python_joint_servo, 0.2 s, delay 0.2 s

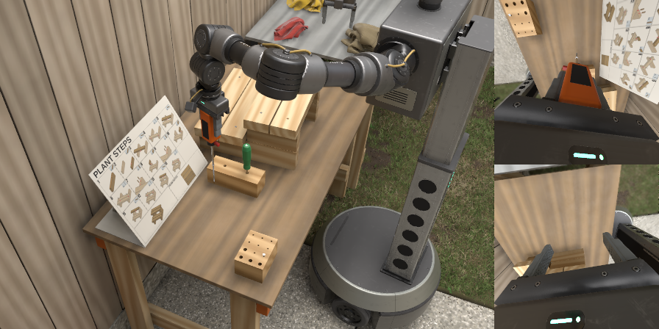R joints 122 43 -121 128 -70 13 69, 427 -292 312, 0 0 -100, -97 -23 0, 95. L joints 136 61 -137 95 -84 20 13, 461 537 360, 0 0 -100, 97 -23 0, 42. Torso joints 800. Base. Camera -220 1472 1338, 37 -61 -70, -86 -51 0
right.servo_j([2.126, 0.744, -2.105, 2.238, -1.217, 0.230, 1.196])
right.gripper.move(0.095)
left.servo_j([2.378, 1.065, -2.393, 1.657, -1.458, 0.349, 0.228])
left.gripper.move(0.042)
torso.move(0.800)
base.move(0.000, 0.000, 0.000)

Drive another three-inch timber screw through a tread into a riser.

right.servo_j([2.127, 0.740, -2.104, 2.235, -1.218, 0.233, 1.197])
left.servo_j([2.387, 1.074, -2.394, 1.661, -1.465, 0.347, 0.223])
left.gripper.move(0.026)
base.move(0.000, 0.000, -0.038)
